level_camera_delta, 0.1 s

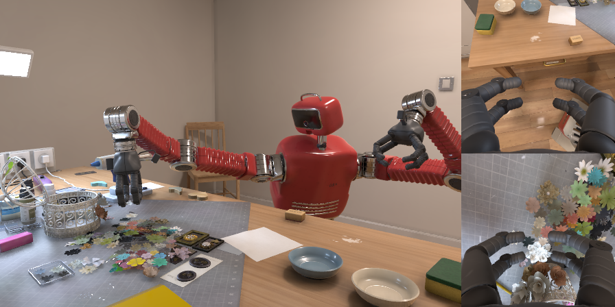R -273 282 885, 8 99 -7, 18 -9 -98, 32, tips 18 -26 130, 18 22 130, -18 27 131, -18 -29 130. L 471 185 948, -49 74 -45, -67 0 74, 48, tips 18 32 131, 18 -32 130, -18 -32 130, -18 32 130. Camera 331, 0 16 99, 100 0 0

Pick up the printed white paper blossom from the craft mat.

R523491499494497507501t500499500i500500500m500497499r500502500 L500500500500500500501t500500500i500500500m500500500r500500500
